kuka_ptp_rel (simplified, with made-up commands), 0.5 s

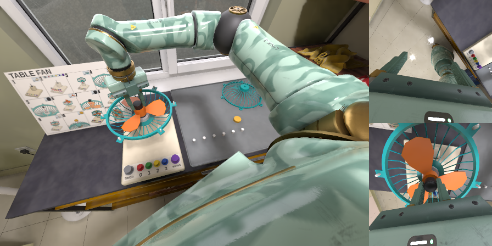R joints 103 22 -93 93 -120 108 36, 495 -72 227, 0 1 -100, 0 -100 -1, 30. L joints 31 126 -8 121 162 -106 71, 305 417 386, 0 -1 -100, 28 -96 0, 110. Torso joints 312. Base. Head -34 55. Camera 136 -40 557, 48 -32 -82, -55 -83 0

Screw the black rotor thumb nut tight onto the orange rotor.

R: PTP_REL {A1 -3.67, A2 0.07, A3 5.33, A4 -0.01, A5 -5.90, A6 5.64, A7 35.60}
R: GRIP(0.0)
L: PTP_REL {A1 0.22, A2 0.26, A3 0.06, A4 -0.12, A5 0.40, A6 -0.21, A7 -0.07}
SET_torso({t1 -1.8})
